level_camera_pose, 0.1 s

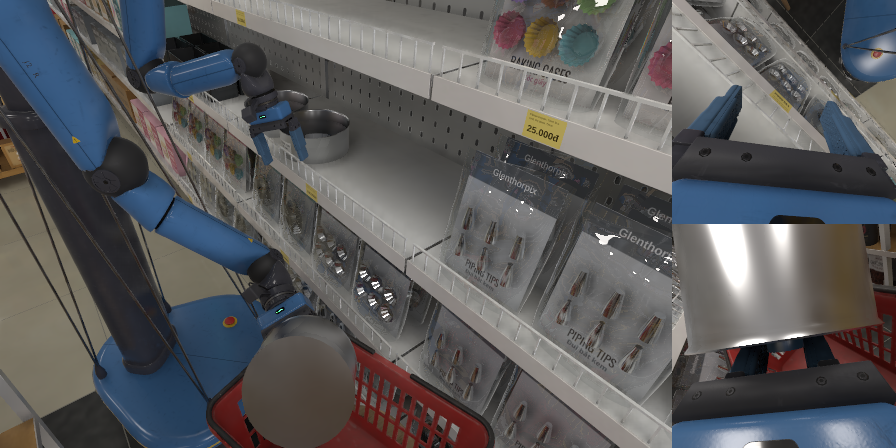R -64 628 442, 40 24 -88, -86 42 -28, 40. L -135 481 924, 26 95 -15, -87 30 39, 94. Camera 1390, -2 59 80, 100 3 0
R484657361540524412414542472040 L466620481526595485413530539094

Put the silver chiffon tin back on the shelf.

R484657361540524412414542472030
